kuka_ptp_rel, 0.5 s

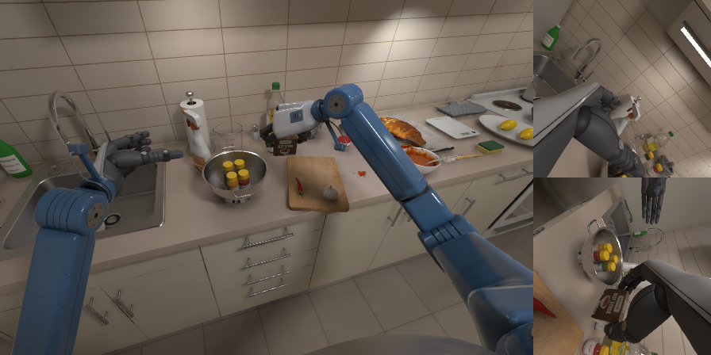R joints 39 40 -18 104 62 -73 -62, 833 -305 213, 63 -14 -77, 22 98 1, 82, tips 22 13 177, 34 116 178, 9 117 178, -14 61 80, -31 59 73. L joints 20 17 -14 126 16 -58 98, 772 93 305, 54 -83 -16, -83 -55 7, 136, tips 21 15 175, 30 -148 177, 6 -149 178, -18 -150 173, -40 -147 146. Torso joints 460. Camera 140 -26 673, 73 -22 -65, -29 -96 0

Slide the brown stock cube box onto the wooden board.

R: PTP_REL {A1 -7.08, A2 5.40, A3 5.21, A4 -2.32, A5 -2.24, A6 5.81, A7 0.82}
R: GRIP(67.2)
L: PTP_REL {A1 -0.04, A2 0.00, A3 0.00, A4 -0.05, A5 0.01, A6 0.08, A7 -0.01}
